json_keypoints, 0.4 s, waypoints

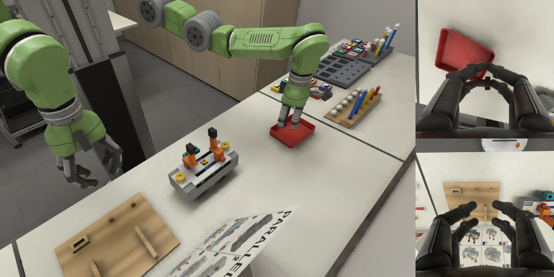R 457 -187 199, 0 0 -100, -2 100 0, 26, tips 18 -21 146, 18 21 147, -18 21 146, -18 -21 146. L 583 347 86, 0 -1 -100, 35 -94 1, 0, tips 18 9 146, 18 -4 146, -18 -19 147, -18 17 146. Base. Camera 857 -203 582, -56 45 -69, 66 75 -6
{"right": {"points": [456.6, -187.1, 319.0, 457.2, -210.3, 199.1, 456.3, -164.1, 199.0], "thumb": [18.3, -21.2, 146.3], "index": [18.4, 21.0, 147.0], "middle": [-18.4, 20.7, 146.4], "ring": [-18.4, -20.8, 146.5]}, "left": {"points": [582.8, 348.5, 205.7, 586.1, 338.1, 85.8, 579.1, 356.8, 85.6], "thumb": [18.0, 9.0, 145.6], "index": [18.4, -4.0, 145.7], "middle": [-18.4, -18.7, 146.6], "ring": [-18.4, 17.3, 146.2]}, "base": [0.0, 0.0, 0.000]}

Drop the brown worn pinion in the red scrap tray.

{"right": {"points": [457.0, -186.4, 318.9, 457.4, -209.9, 199.0, 456.6, -163.8, 198.8], "thumb": [18.3, -21.4, 146.6], "index": [18.4, 21.1, 147.0], "middle": [-18.4, 21.1, 146.7], "ring": [-18.4, -21.4, 146.7]}, "left": {"points": [580.4, 398.9, 193.8, 583.1, 388.5, 73.9, 578.3, 407.9, 73.7], "thumb": [18.0, 6.7, 144.6], "index": [18.4, -0.1, 144.6], "middle": [-18.4, -14.5, 145.4], "ring": [-18.4, 12.8, 144.9]}, "base": [-0.1, -0.2, 0.000]}
